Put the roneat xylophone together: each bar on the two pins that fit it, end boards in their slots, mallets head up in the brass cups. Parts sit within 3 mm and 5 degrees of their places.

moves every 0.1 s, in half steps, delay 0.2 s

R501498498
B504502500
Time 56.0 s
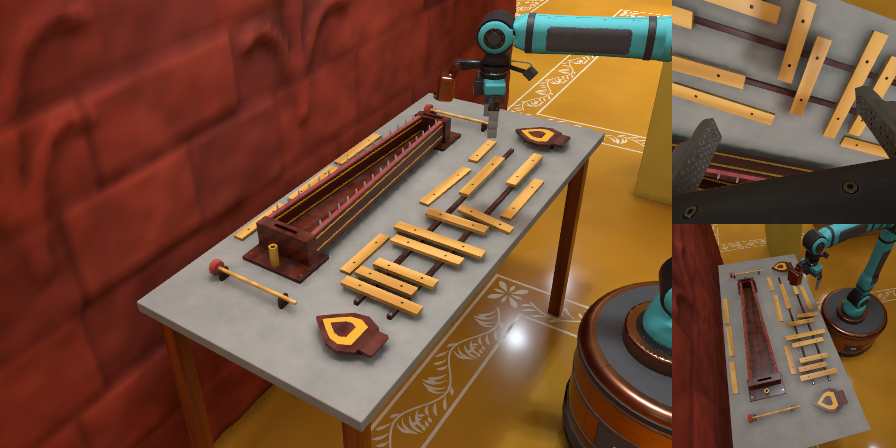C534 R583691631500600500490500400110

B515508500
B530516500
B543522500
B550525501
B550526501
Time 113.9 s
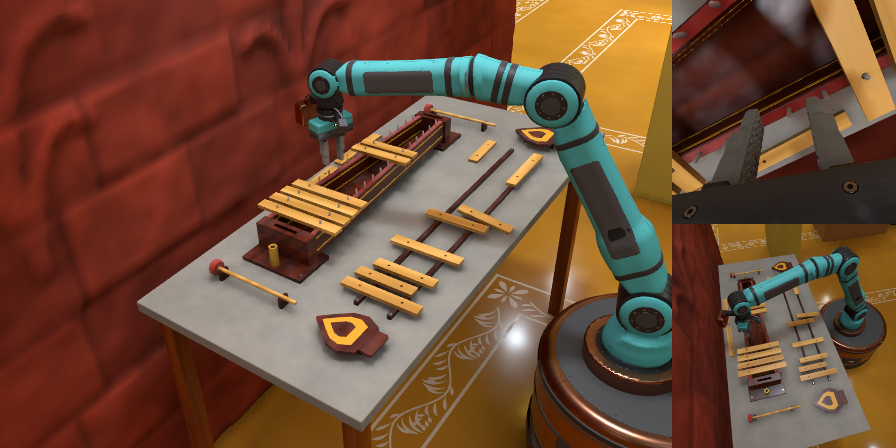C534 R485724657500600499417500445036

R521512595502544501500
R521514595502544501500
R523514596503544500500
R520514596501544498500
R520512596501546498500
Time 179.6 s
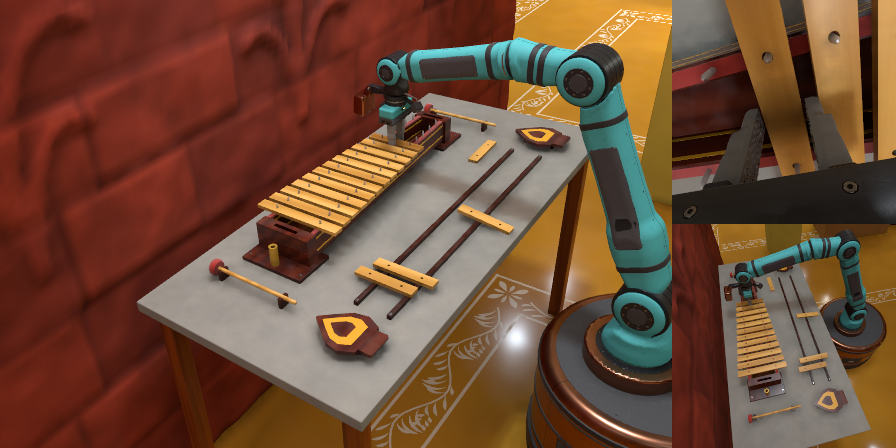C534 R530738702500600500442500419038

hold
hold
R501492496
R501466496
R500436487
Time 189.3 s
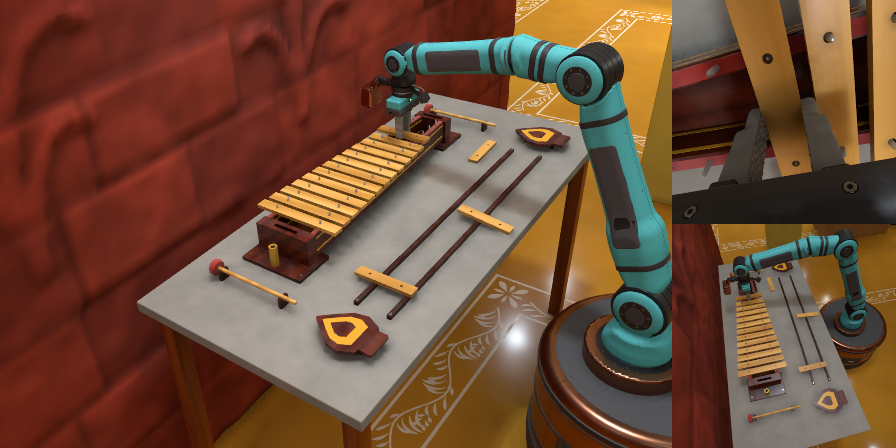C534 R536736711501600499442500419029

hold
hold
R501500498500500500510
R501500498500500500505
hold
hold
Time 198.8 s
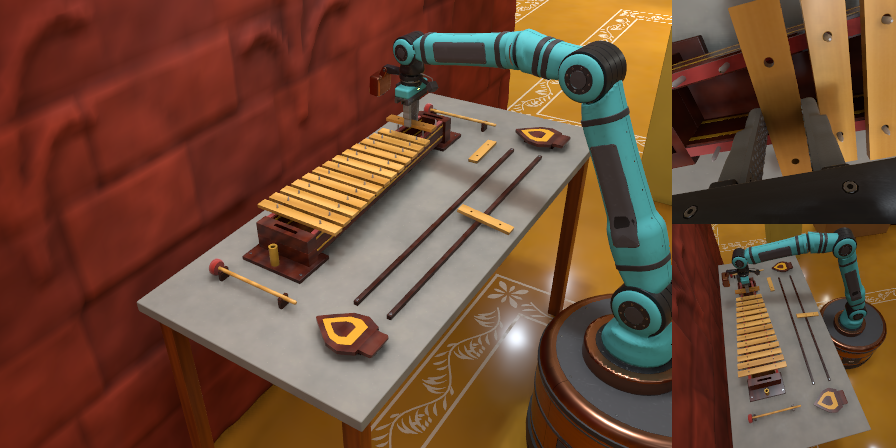C534 R542730719500600500441500419029

hold
hold
R501496496
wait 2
R501496496
hold
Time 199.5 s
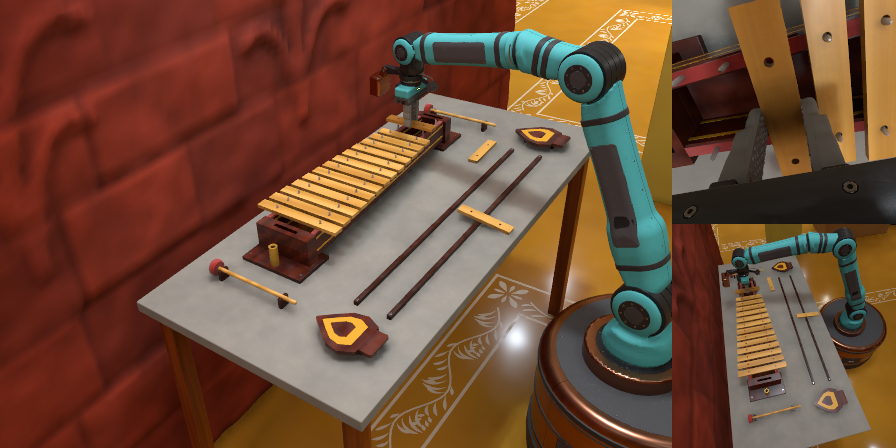C534 R542730719500600500442500419029

hold
R501504498502500501500
R501514498
R500522497
R500526497
R501526498
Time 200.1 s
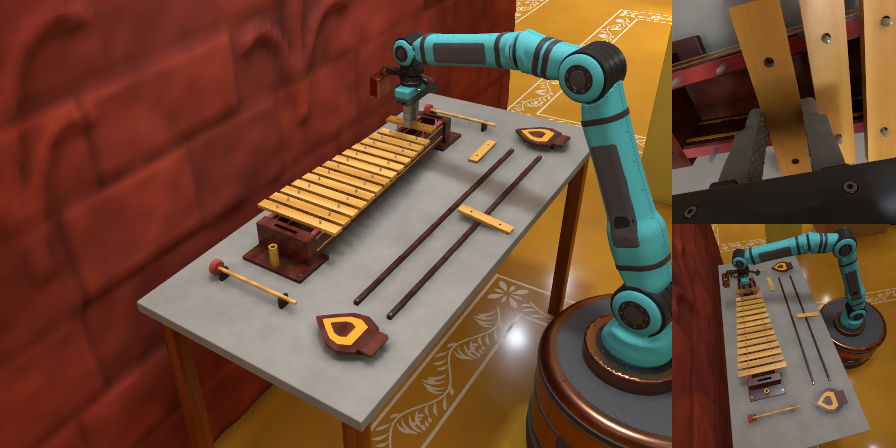C534 R542732719500600500442500419029

R501524498
R501514498
hold
R503500497
hold
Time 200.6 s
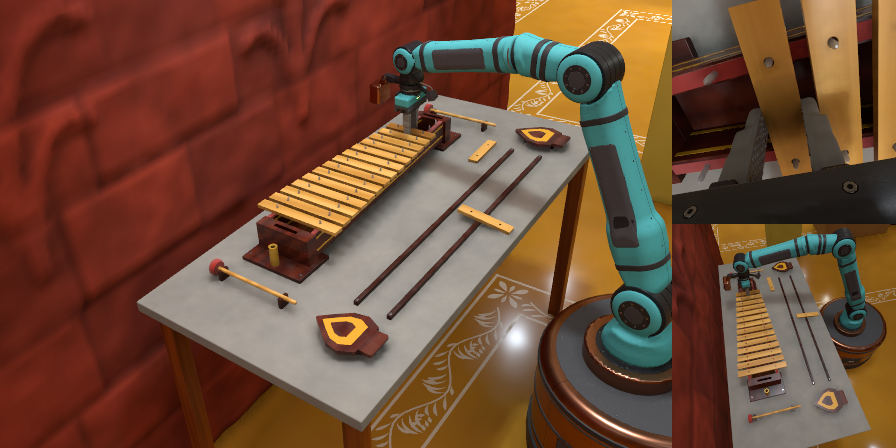C534 R542737719500600500442500419029

hold
R501500498500500500510
R503498500500500500505
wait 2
R504480495
R504454493
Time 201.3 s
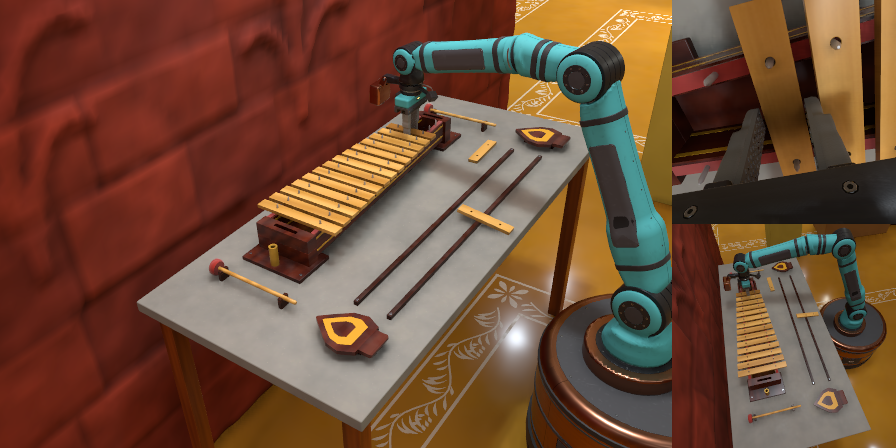C534 R542738719500600500442500419034

R510438479
R519444456500500503500
R533468428502500504500
R542494405
R550510390503500503503
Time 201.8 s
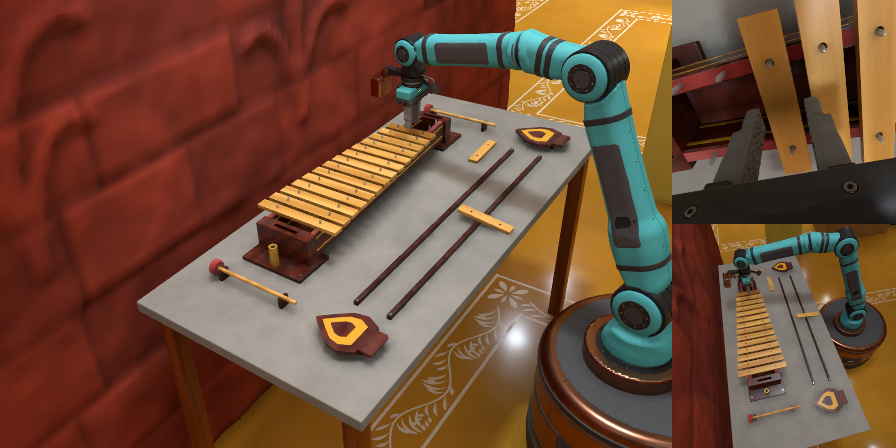C534 R543730716500600500442500419034

R551520383503500503500
R554520383503500505500
R554520383
R554520383502500504503
R552522381502500504500
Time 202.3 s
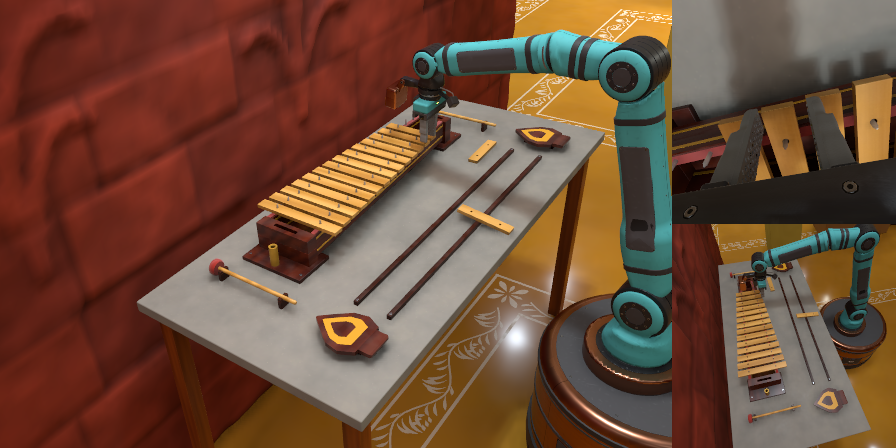C534 R554732694497600503442500419037

R552520381503500505500
R554520383
R554520383502500504500
R552520384502500504500
R552520381502500504500
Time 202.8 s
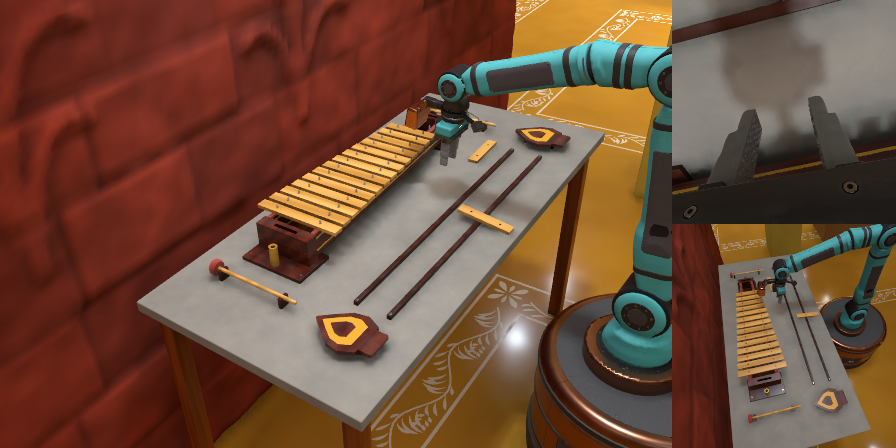C534 R565737668493600505442500419040

R554520383502500504500
R554522383502500504500
R552522384502500504500
R549520391502500504500
R541516409
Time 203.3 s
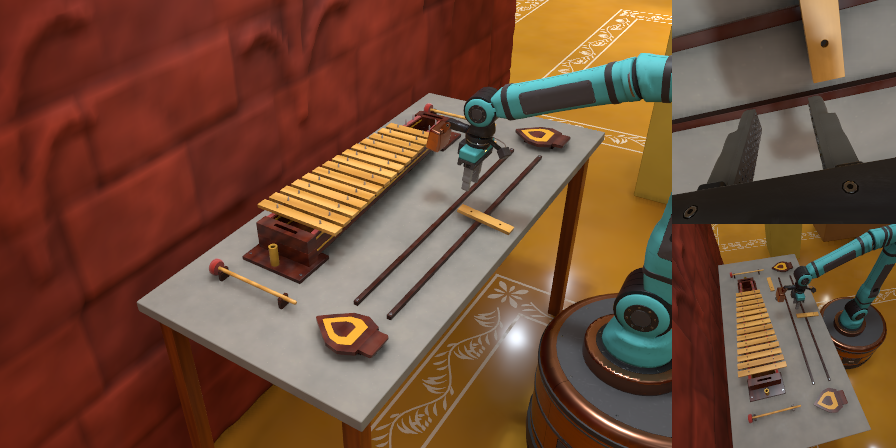C534 R577742642490599507442500419040

R529512435502500501500
R516506466
R506502487
hold
hold
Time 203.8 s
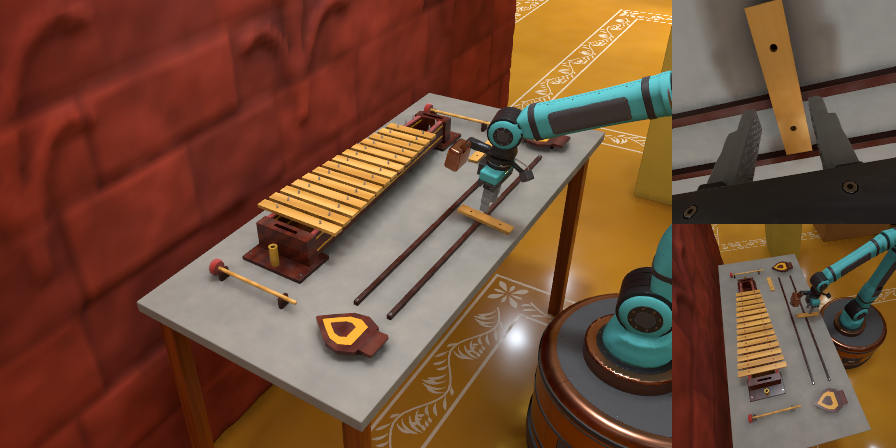C534 R585746624489599509442501419040

hold
hold
hold
R502498501
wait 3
R500524503
R498548506
R495562506499502502500
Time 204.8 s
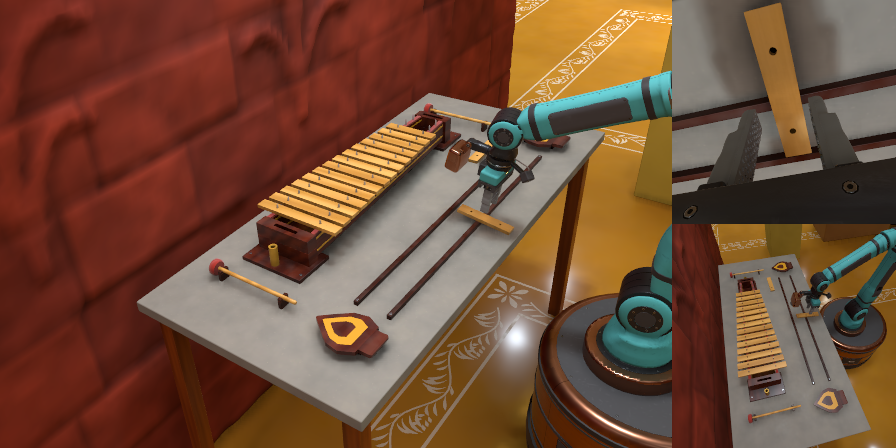C534 R585746624489599508442500419040

R495552506
R499532502
hold
hold
hold
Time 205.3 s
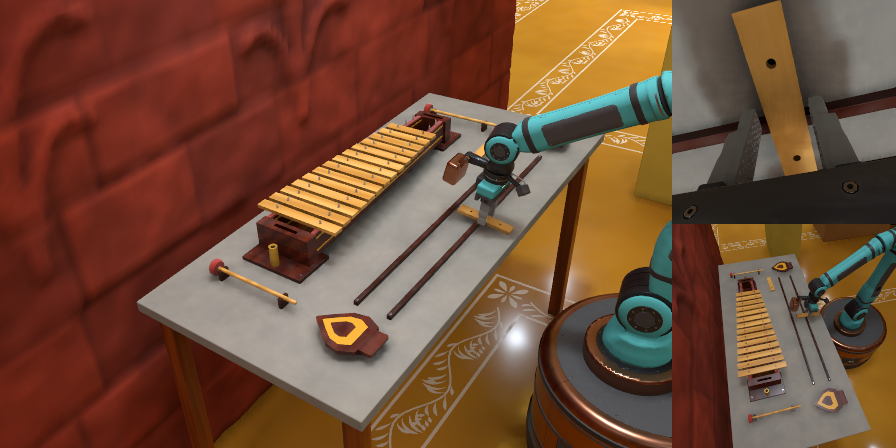C534 R584757625488599508441499419040

R500498500500500500460
hold
hold
R503498500
R500482503
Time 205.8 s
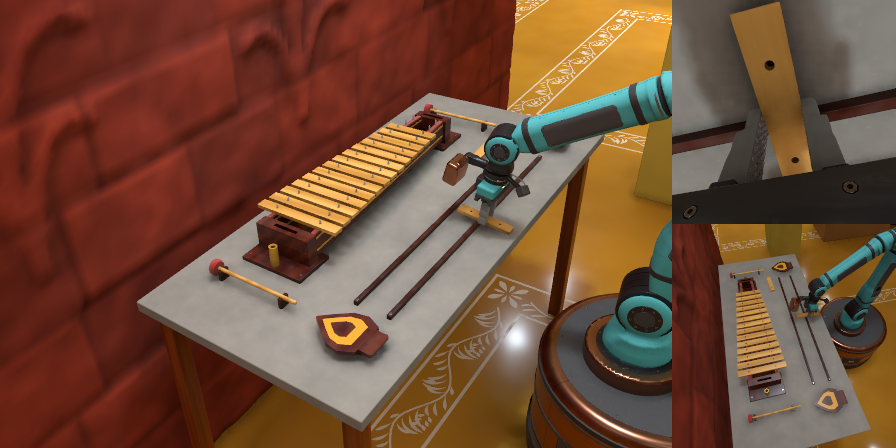C534 R583757625488599508441499419029

R499452507
R492424528
R483410554
R474416583500498497500
R467430603498500496500
R463446613497500495500
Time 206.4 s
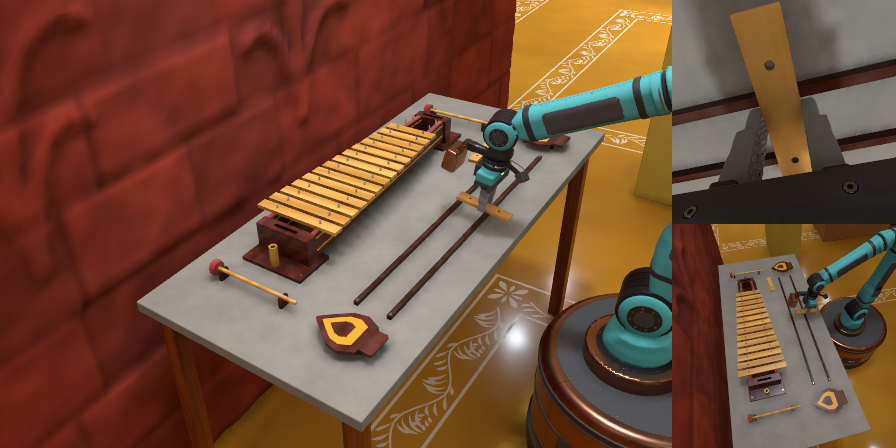C534 R582747629488599508441499419029

R461458619497500495500
R459466621
R461472622498500496500
R461478622498500496500
R461482622
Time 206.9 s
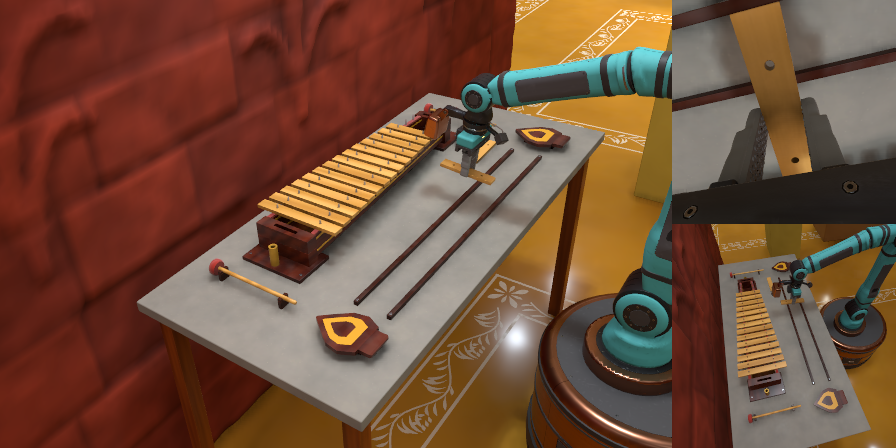C534 R574735654491600505441499419029

R460484624500500494500
R460484624
R460484624498500496500
R461484622498500496500
R459486621498500496500
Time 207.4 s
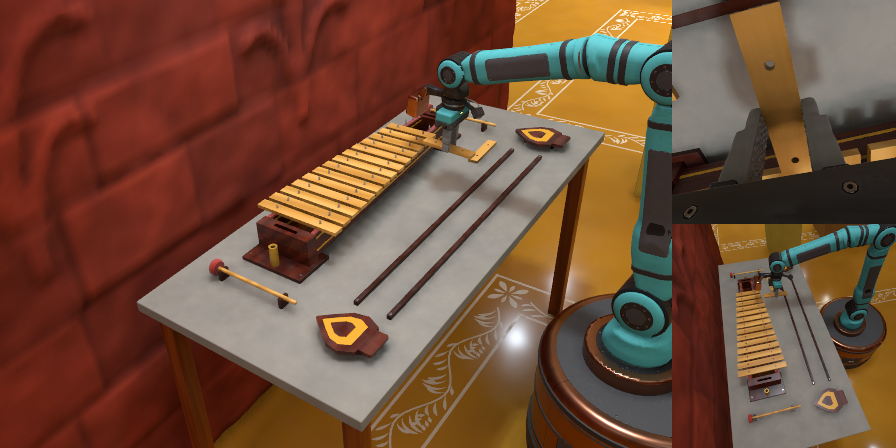C534 R564731681495600503441500419029

R459488621498500496500
R458492622498500496500
R460494624
R463502613500500497500
R470510596500500497500
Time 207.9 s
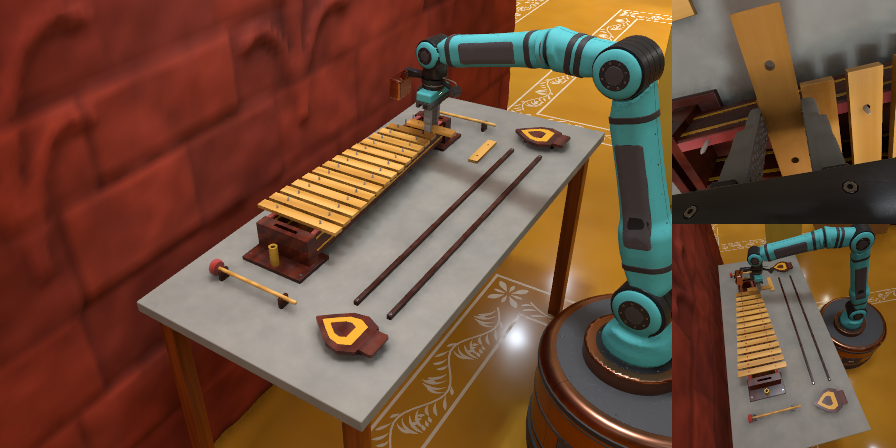C534 R555728709498600501441500419029

R481512565
R491508532
R498500509
hold
hold
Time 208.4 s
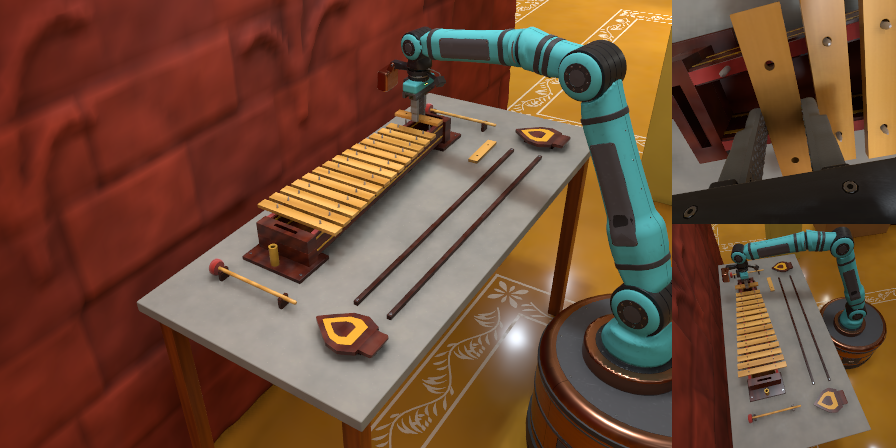C534 R549731728500600500441500419029

hold
R500506497499500502500
R500516494
R500524494
R501526496
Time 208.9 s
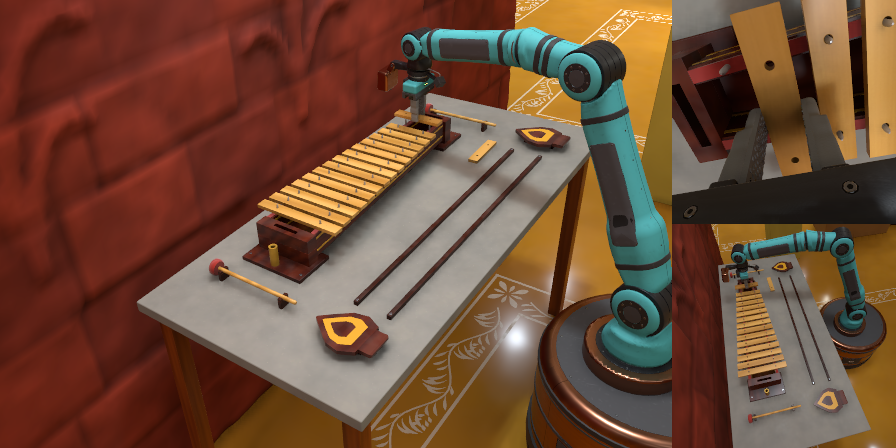C534 R548731728500600500441500419029

R500524497
R501524498
R501516498
hold
hold
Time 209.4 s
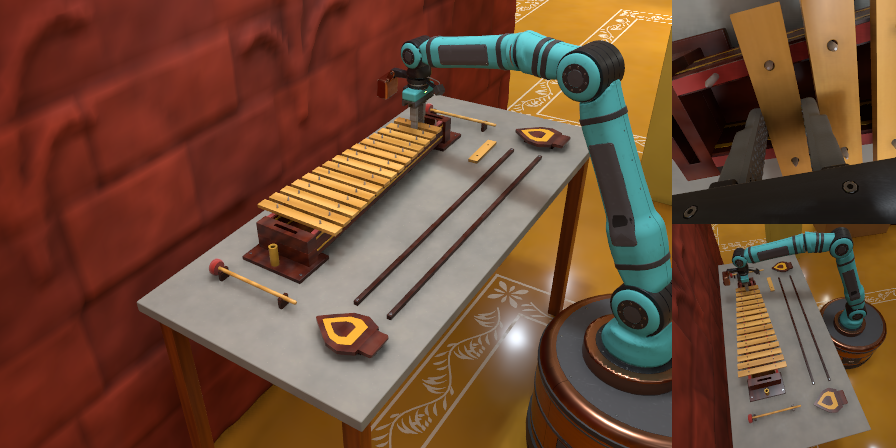C534 R548737728499600500441499419029

R501500498500498500510
R501500498500498500505
hold
hold
R503490497
R506466500500504500500
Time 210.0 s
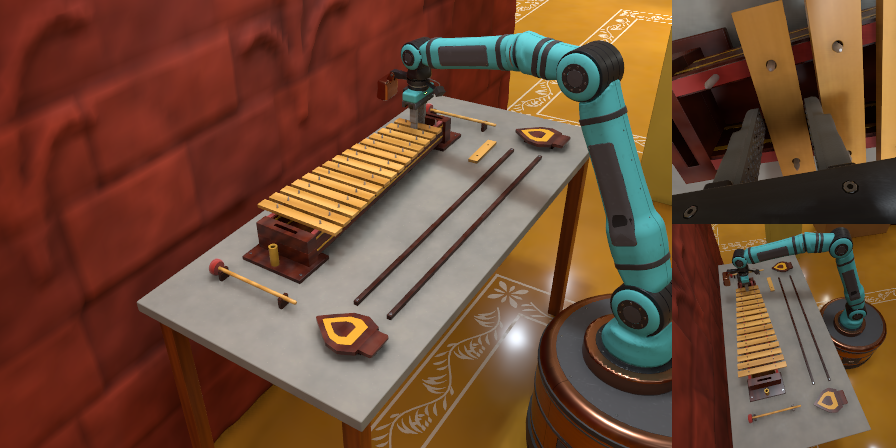C534 R548738728500600500442499419034

R510440498500508500500
R521430497500518500500
R536440494500530500500
R548462494500540500500
R553480493500546500503
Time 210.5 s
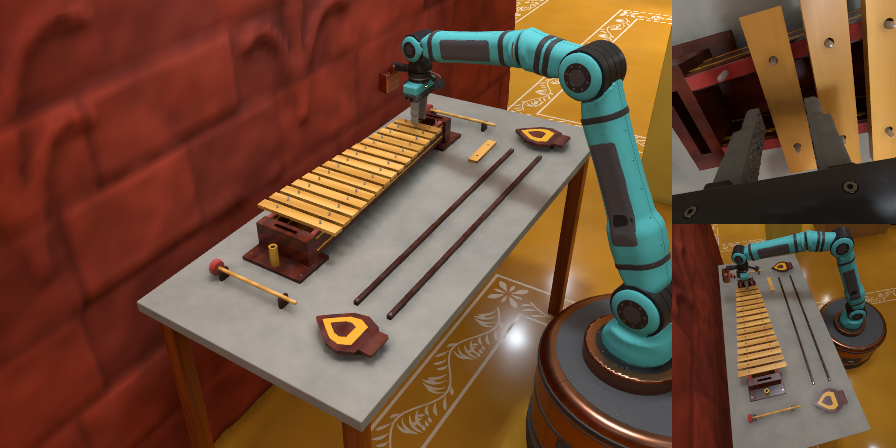C534 R549731728500600499438499421034

R555496494500546500500
R555504494500546500500
R556510493500546500500
R556514493500548500503
R556518493501548498500
